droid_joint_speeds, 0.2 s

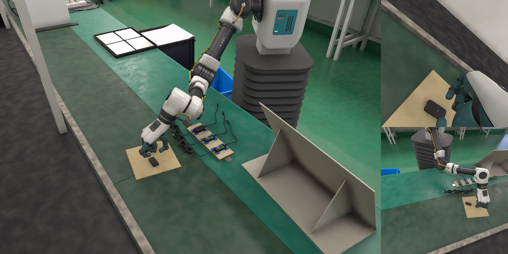R joints 29 31 76 -3 -78 53, 529 -544 40, 1 -3 -100, 50 -86 3, 19, tips 17 23 106, 17 71 108, 7 43 74, -10 40 66, -22 39 59. Torso joints 281. Base. Camera 1358 -432 810, -79 2 -61, 3 100 -1

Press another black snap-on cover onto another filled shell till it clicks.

[0.00, 0.01, 0.00, 0.04, 0.02, -0.04, 0.79, 0.000, 0.000, 0.000, 0.000, 0.000, 0.000, 0.000, 0.000, 0.000, 0.000, 0.000, 0.000, 0.000, 0.000, 0.000, 0.000, 0.000, 0.000, 0.00]
